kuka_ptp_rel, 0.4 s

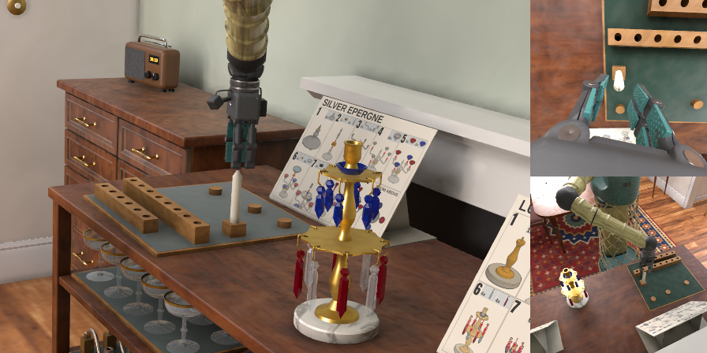R joints 98 29 61 92 97 64 -107, 786 -87 188, 0 0 -100, 23 97 0, 44. Torso joints 845. Base. Camera -111 -1728 657, 49 83 -26, 87 -49 7

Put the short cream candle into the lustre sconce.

PTP_REL {A1 -2.97, A2 -0.82, A3 -0.75, A4 -1.45, A5 -2.12, A6 -2.17, A7 0.41}
SET_torso({t1 5.8})
